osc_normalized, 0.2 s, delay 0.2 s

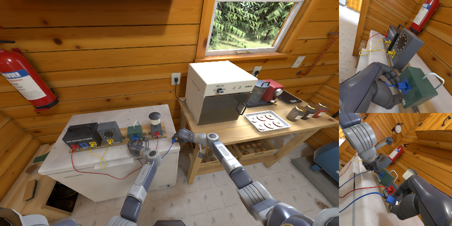R 574 -35 89, 28 58 -76, 20 74 64, 4, tips 16 33 124, 16 59 125, 7 45 63, -10 43 56, -22 42 51. L 579 222 67, 88 16 -44, 21 -98 6, 28, tips 15 -26 124, 24 -68 125, 6 -68 125, -10 -40 66, -21 -39 59. Base. Head 0 42. Camera 118 -1 737, 74 0 -67, 0 -100 0

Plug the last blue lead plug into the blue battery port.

[-0.080, 0.120, 0.006, -0.022, -0.012, 0.054, 1.00, 0.000, 0.000, 0.000, 0.000, 0.000, 0.000, 0.000, 0.000, 0.000, 0.000, 0.000, 0.000, 0.000, 0.000, 0.000, -0.141, -0.005, 0.030, -0.064, 0.029, -0.024, 0.45, 0.000, 0.000, 0.000, 0.000, 0.000, 0.000, 0.000, 0.000, 0.000, 0.000, 0.000, 0.000, 0.000, 0.000, 0.000, 0.000, 0.000, 0.000, 0.000, 0.000]
